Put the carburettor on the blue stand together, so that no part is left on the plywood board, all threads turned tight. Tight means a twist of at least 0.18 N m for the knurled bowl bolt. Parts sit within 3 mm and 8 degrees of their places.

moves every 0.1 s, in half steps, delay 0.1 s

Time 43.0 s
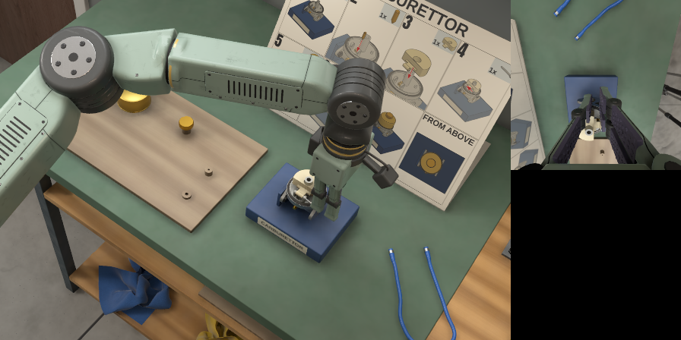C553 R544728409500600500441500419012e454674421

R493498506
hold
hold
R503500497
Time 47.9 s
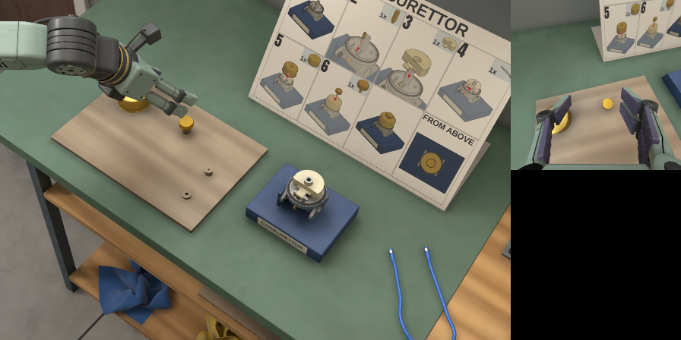C553 R475727465549575544567500426080e357685428

R442526546510474492500
R452524538508480493500
R460524530507484494500
R472522523
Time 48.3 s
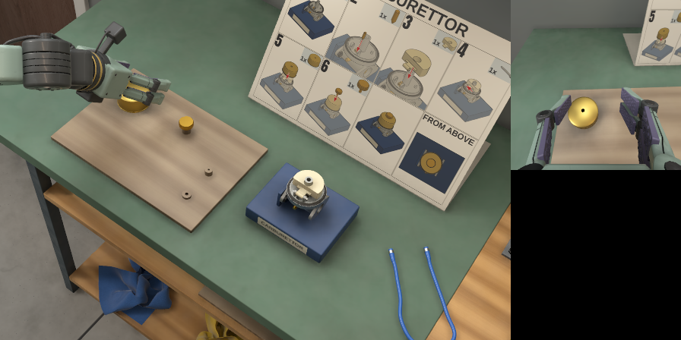C553 R463732474545568558580499439080e347691422

R481516518
R490510508
hold
R500500500
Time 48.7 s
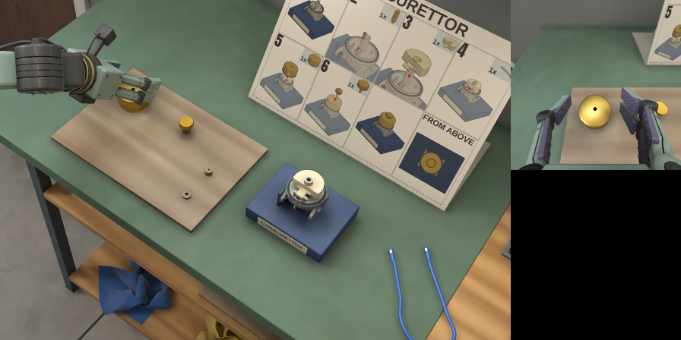C553 R460735477544567560581500441080e344695420

hold
hold
hold
R500500500500498500500
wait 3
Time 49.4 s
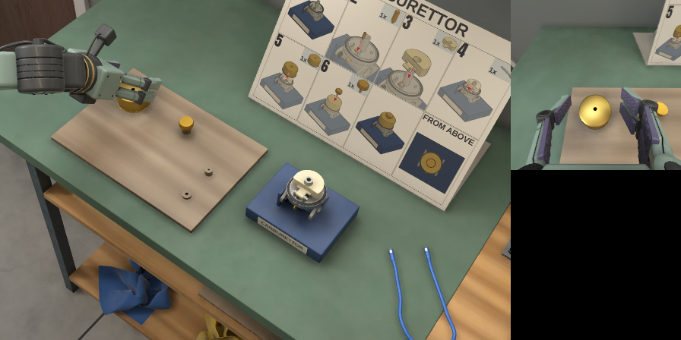C553 R460735477543567560581500442080e345695420

R496502498500500500497
R495506496
R497514497
R500522500
R499530502
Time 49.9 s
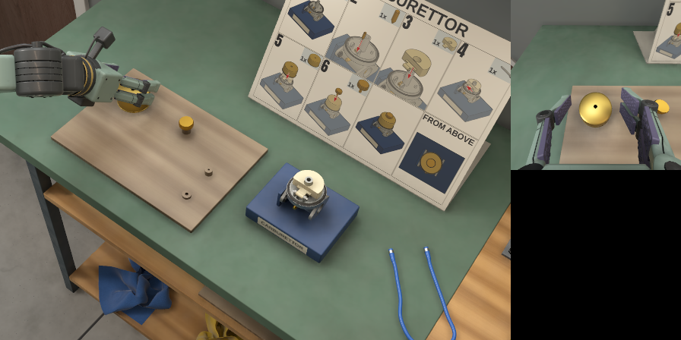C553 R459737476543567560581500442080e344696420

R500530500500500500476
R500520500
R500512500
hold
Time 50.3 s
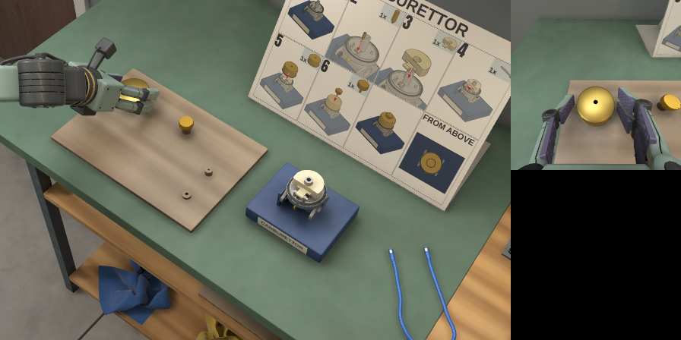C553 R459742477543567560581500442067e344699421

hold
R500498500
R500492500
R500478500
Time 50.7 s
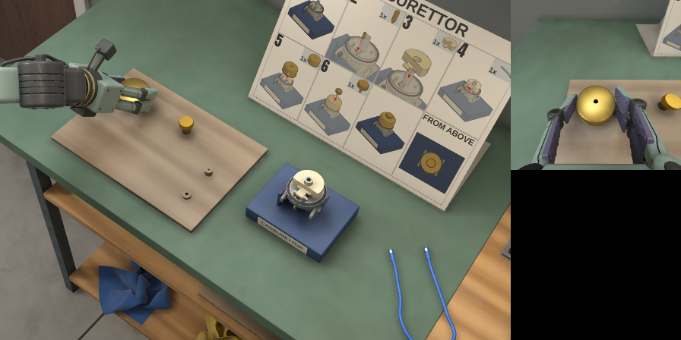C553 R459743477543567560581500442061e344700421

R501468498
R507456494e509462500
R516446490
R530438476
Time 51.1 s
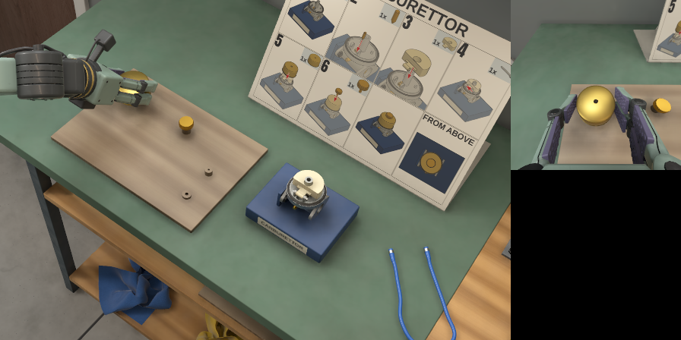C553 R460736476543567560581500442061e345695420

R547436464
R564440450
R578446439
R589454430
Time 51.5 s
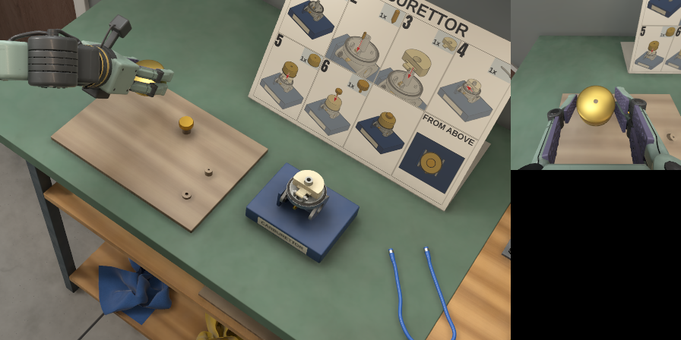C553 R469722468543567560581500442061e353685424

R595464427e602466542
R597472426e614484545
R600478425e624500545
R599484422e633502536
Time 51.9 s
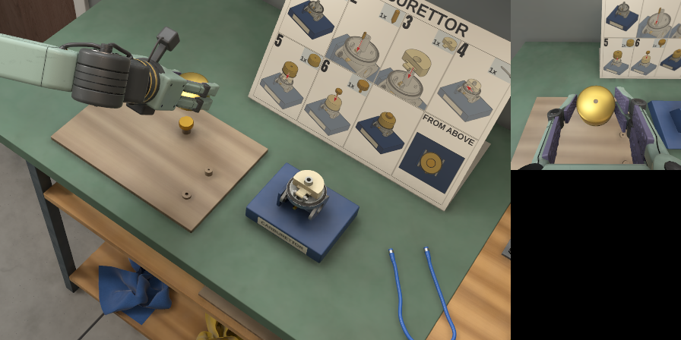C553 R490714453543567560581500442061e375678433

R598490424e633496521
R597494426e637508514
R596496425e633508503
R586502431
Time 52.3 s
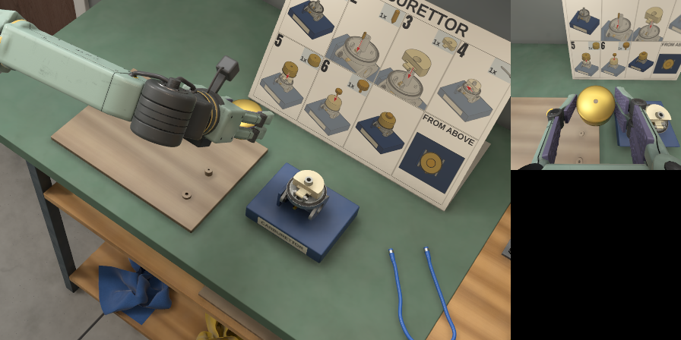C553 R511711436543567560581500442061e405678439

R576506438
R565506448
R554508459
R541510468
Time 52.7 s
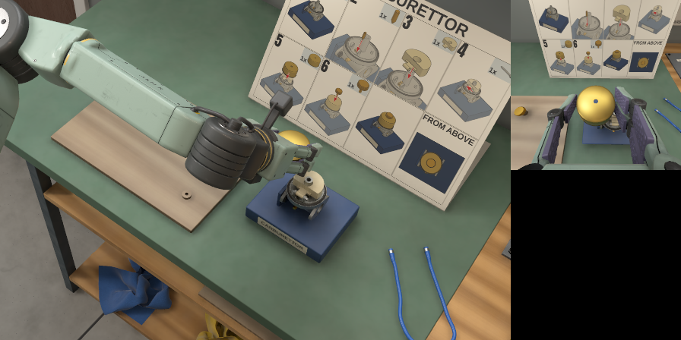C553 R529712422543567561581500442061e427677435

R528510477
R514512489
R504514495
R500512500500502500500
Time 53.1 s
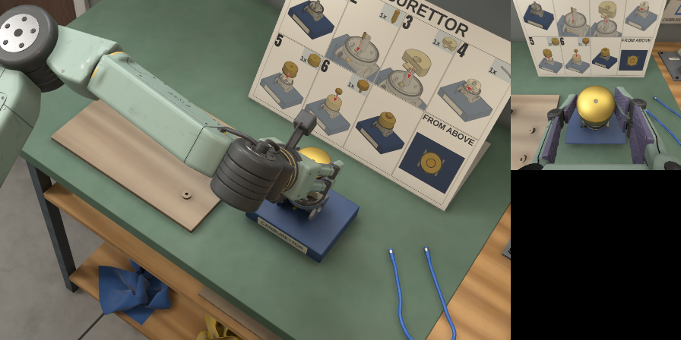C553 R535715417543567561581500442061e436677433

R500508500
hold
hold
hold
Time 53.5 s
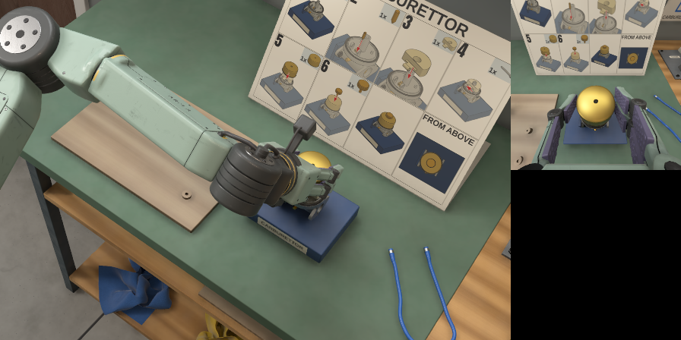C553 R535717417544567560581500441061e435678433

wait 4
R497508501
R497516501
R499518502
R500518500
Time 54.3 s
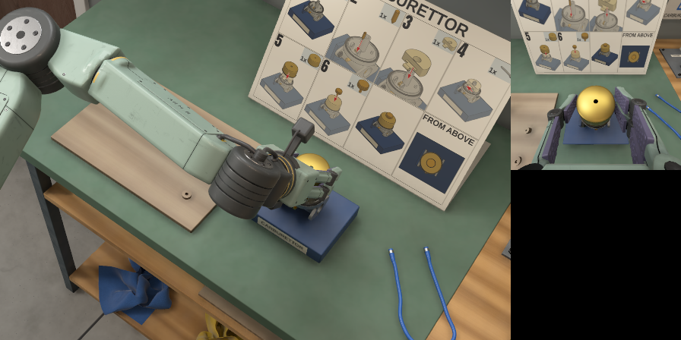C553 R535719417544567560581500441061e435679433

R500520500
R500520500
R500518500
R499518497
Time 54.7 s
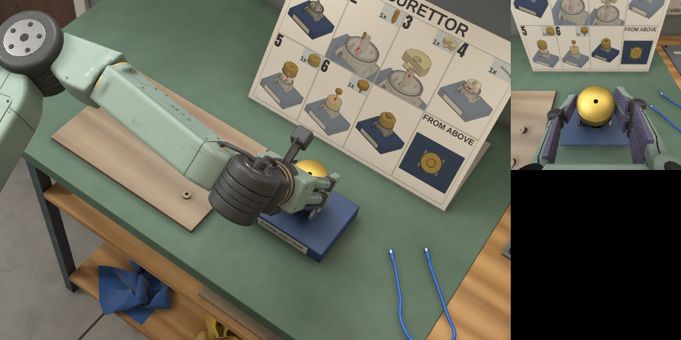C553 R535723417544567560581500441061e436680434

R501514498
R500508500
hold
hold
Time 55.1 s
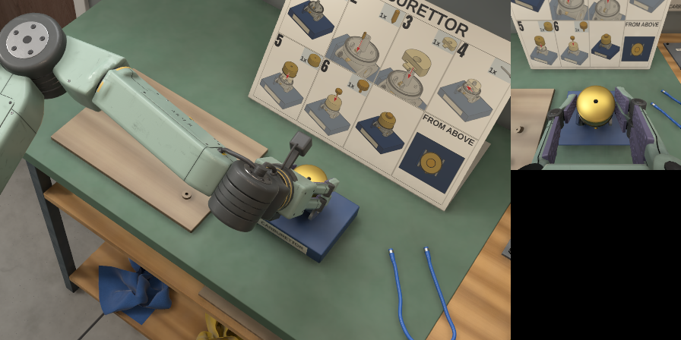C553 R535726417544567560581500441061e436682434

hold
R500500500500500500515
hold
hold
hold
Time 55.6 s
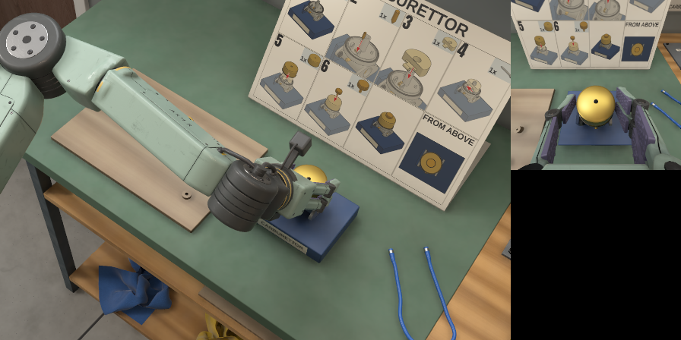C553 R535726417544567560581500441069e436682434

hold
hold
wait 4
R500488500
R500474500
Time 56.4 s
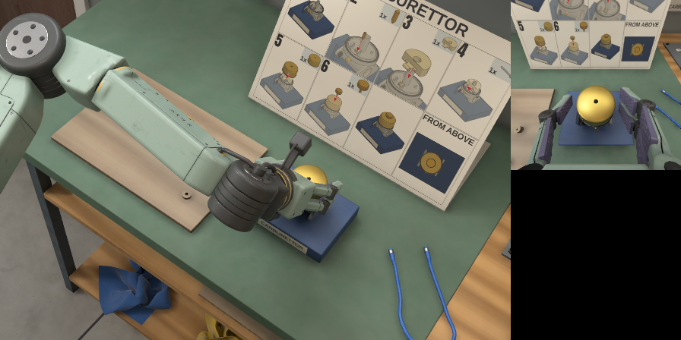C553 R535725417544567560581500441076e436682434

R499460502
R493452506497496501466
R475460522493488506500
R457476537487482509500
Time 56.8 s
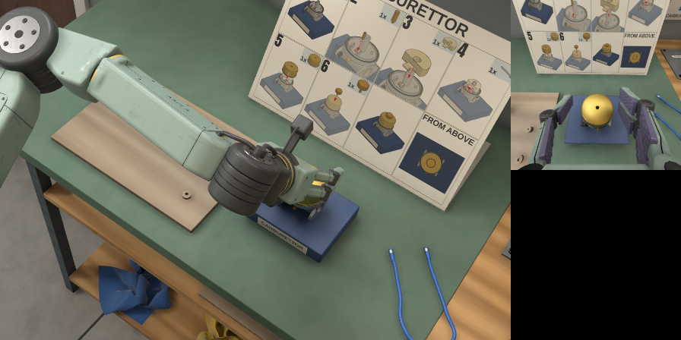C553 R534716418542568560582500443073e435678434

R443490549480474511500
R439500553475464511500
R437508557472458514500
R437512557468458512500
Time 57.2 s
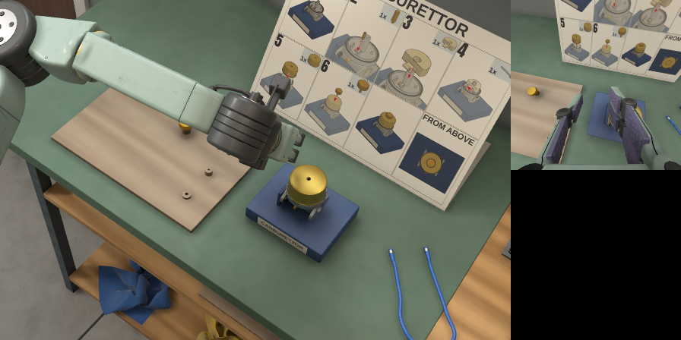C553 R521715429523580555593499463042e428678436

R437516557465456508500e466506511
R438520555464454508500e462496507
R438522555463454503500e458506510
R440526556465454500500e450504508
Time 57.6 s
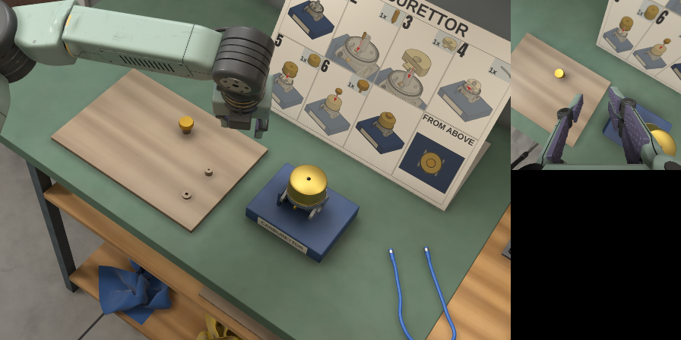C553 R507719442502594535600500496042e421679438

R440532554466458498500e448508509
R442534551469462495500
R446538546475466493500
R454538538481474494500
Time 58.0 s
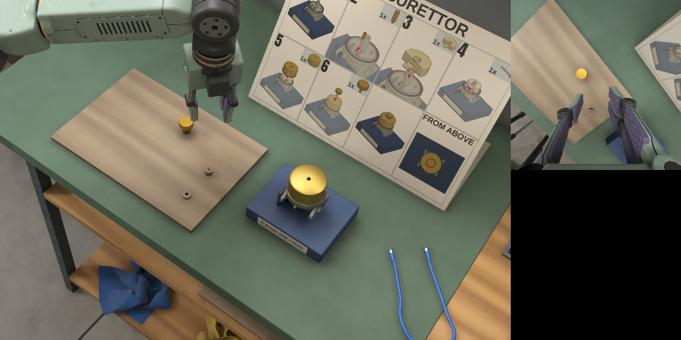C553 R494726453497599511596500527042e409682440

R462538531485480495500e461516504
R472536523490486498500e468500499
R480530515496492498500e478500499
R486524511498498499500
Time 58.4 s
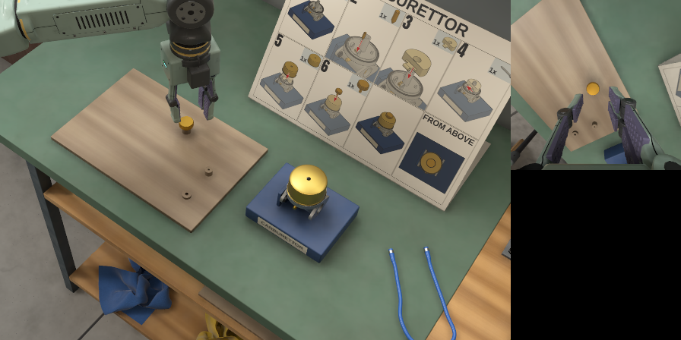C553 R486734459500600500591500541042e400687442

R496512505
R499504502
hold
hold
hold
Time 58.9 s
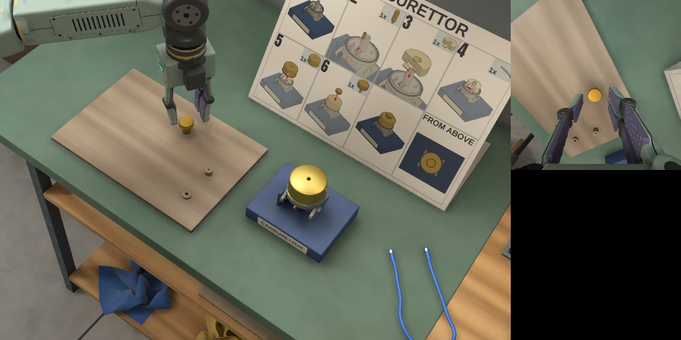C553 R485736460500600500591500541042e398688442

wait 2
R498510499500500500497
R496518500
R496522500
R498520499500500500478
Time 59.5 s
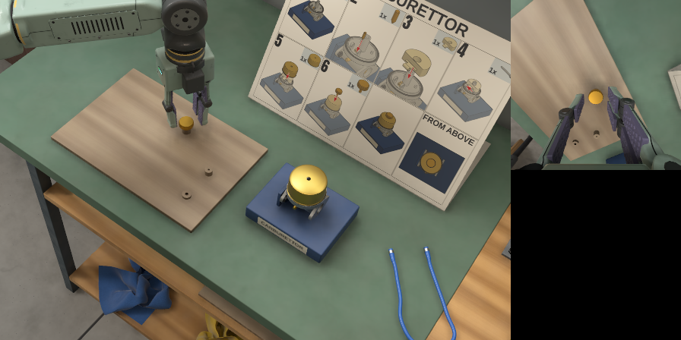C553 R485739460500600500591500541039e397689442

R500514500
R500508500
R500504500
hold
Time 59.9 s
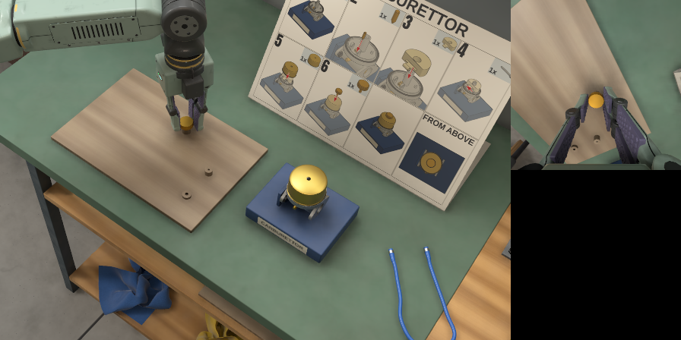C553 R485741460500600500591500541024e397690442

hold
R500498500500500500493
R500492500
R500478500
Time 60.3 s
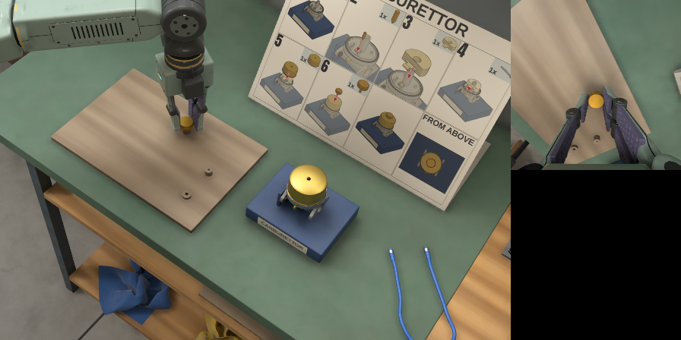C553 R485741460500600500591500541024e397690442

R500466500
R503452497500498500500
R510440492500494500500
R523432482500490500500
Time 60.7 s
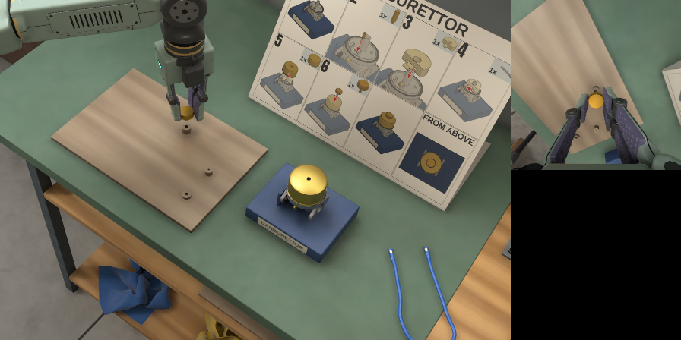C553 R485733460500600500591500542024e397686441

R538428469500486500500
R556430453500482500500
R573440441500480500500
R584452431499476502500
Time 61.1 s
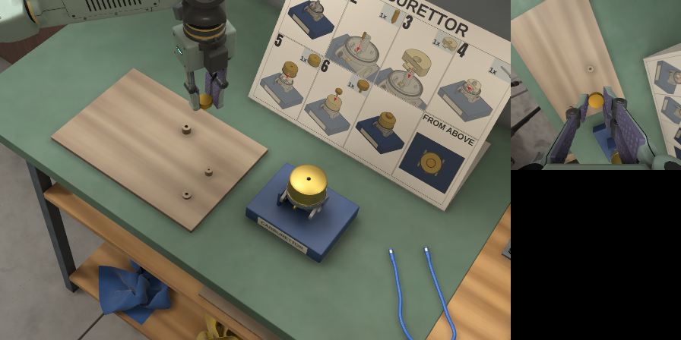C553 R495717452500600500585500552024e406678439

R591464425500474500500e589476479
R592478423500476500500
R588486428500478500500
R584494431501480498500
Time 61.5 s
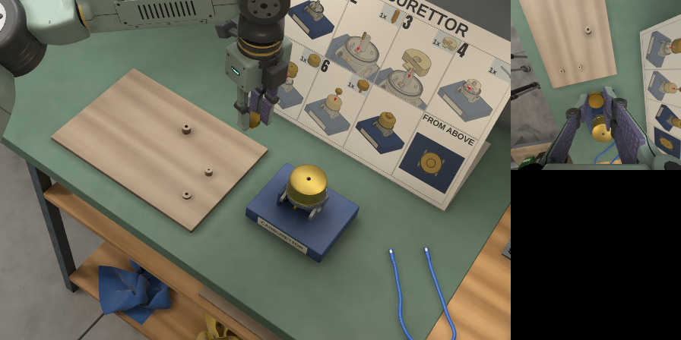C553 R515710435499600499574501567024e425672434

R575500437501484498500
R563506447501488498500
R553510456501490498500
R541512468
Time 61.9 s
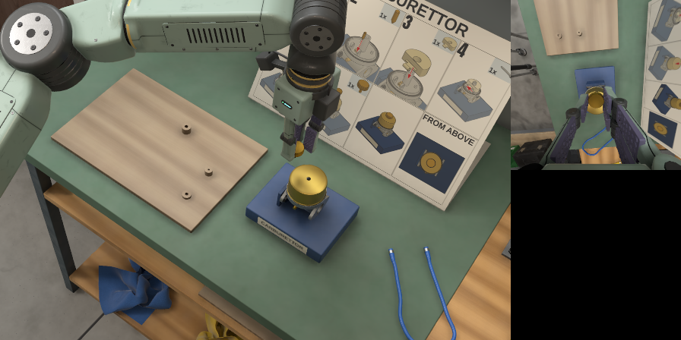C553 R531711422499600500566500575024e442670427

R529514476
R515514487
R503512497
R499510502
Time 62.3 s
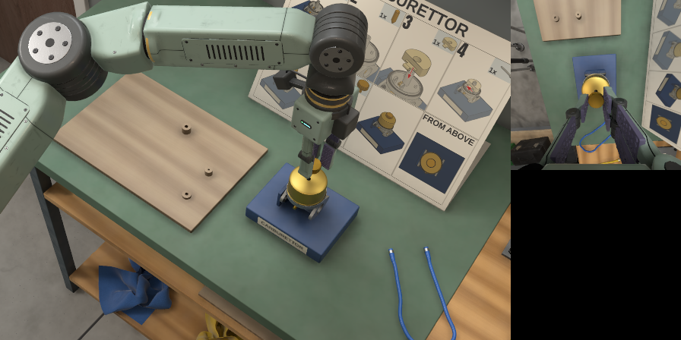C553 R536714418500600500565500576024e448671424

R499508502
hold
hold
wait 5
R500504500500484500500
